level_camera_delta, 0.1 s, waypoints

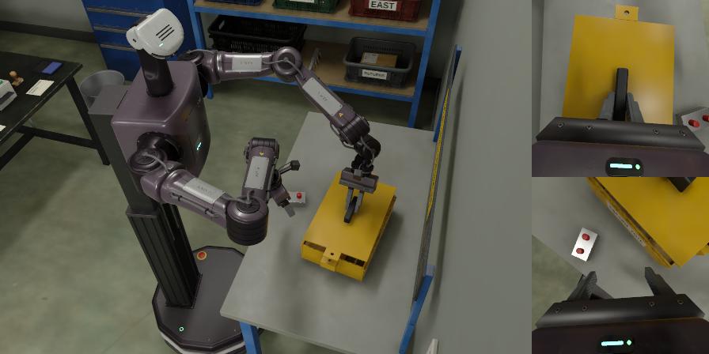R -23 1153 958, 27 96 12, 41 0 -91, 86. L 195 1176 945, -21 88 -42, -90 0 44, 20. Base. Camera 1305, -5 73 68, 100 7 0

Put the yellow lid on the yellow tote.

R500500501500499501500 L498503494500502499480 B500500500
